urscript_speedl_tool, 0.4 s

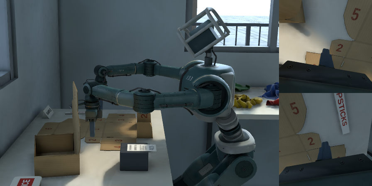R -206 615 2292, -1 100 0, 0 0 100, 0. L -205 616 1848, 0 100 0, 1 0 100, 0. Base. Camera 668, 0 22 97, 100 -1 0

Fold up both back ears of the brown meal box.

speedl(in_tool([0.003, -0.015, 0.105, 0.00, 0.00, -0.02]), a=5) # right
rq_move(255) # right
speedl(in_tool([0.004, 0.011, 0.103, 0.00, 0.02, -0.02]), a=5) # left
rq_move(255) # left
set_base([0.000, 0.000, 0.000])
